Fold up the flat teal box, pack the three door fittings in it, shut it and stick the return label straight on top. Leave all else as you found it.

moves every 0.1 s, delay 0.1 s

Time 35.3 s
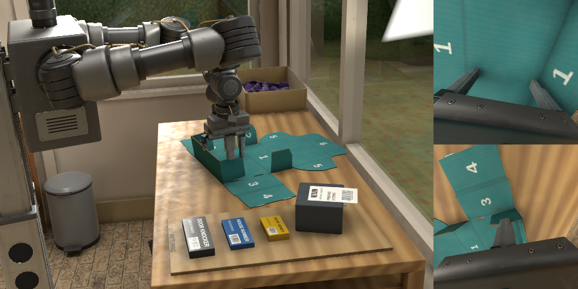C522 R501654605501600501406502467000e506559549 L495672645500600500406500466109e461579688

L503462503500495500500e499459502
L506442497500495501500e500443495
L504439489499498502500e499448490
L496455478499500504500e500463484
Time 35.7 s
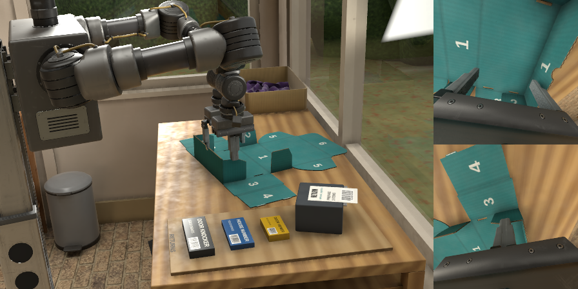C522 R502654605500600500406501467000e506560550 L497655644499600499408499461110e461562686

L487472472499500504500e500472484
L478497474499500503500e501489490
L475517483
L483537493
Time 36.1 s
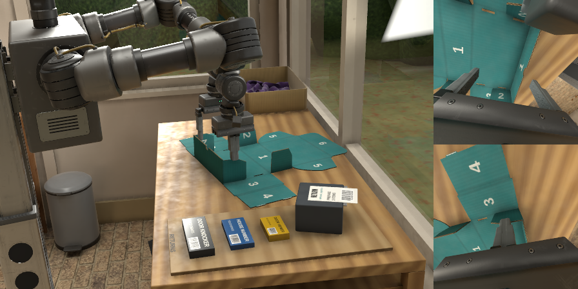C522 R503654605500600501406500467000e506560550 L491649635496600498408495461110e461555682

L496548499
L508548503
L514539505
L514528505
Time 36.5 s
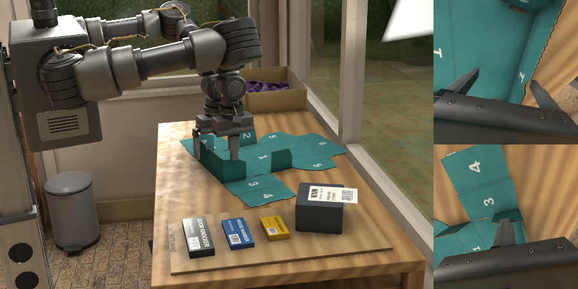C522 R503654605500600500406500467000e506560550 L490667635495600498408495461110e463569681

R501503500 L511521505
R509489502500496500500 L507519502
R521474506500494500540 L503519501
R539475515500495500540 L501519501
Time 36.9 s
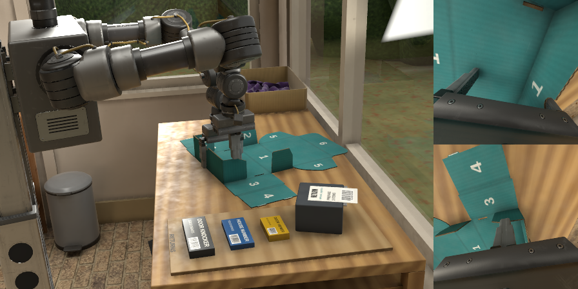C522 R505650606500600500407501463000e506557550 L493672636498600499408498461109e463573679

R553488522499497500540e493490526
R562499526499499501540e492500536
R565501528500500500540e490506543
R559506525500500500540e488513546 L500516501
